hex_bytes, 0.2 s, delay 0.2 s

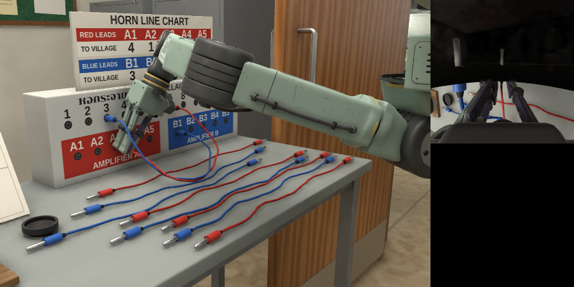R -209 252 978, -44 88 -15, 58 41 70, 17. Base. Camera 324, 0 25 97, 100 1 0

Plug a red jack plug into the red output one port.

810801762800800800C52800800800
